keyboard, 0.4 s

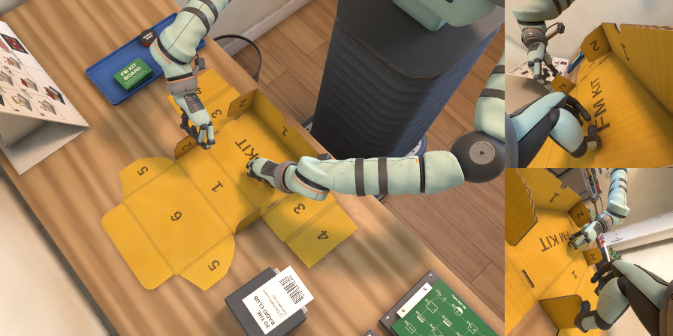R -138 907 456, -22 90 -37, 64 -15 -75, 21, tips 11 18 88, 13 67 91, 5 37 63. L 9 979 392, -12 99 1, 85 11 -52, 3, tips 15 -28 90, 15 -52 92, 5 -37 62. Base. Camera 979, -1 92 40, 100 1 0

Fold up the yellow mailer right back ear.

R> d24 f24 s29 k2 q1 l2 z7 thumb 1 -4 2 L> z5 thumb 0 1 -1
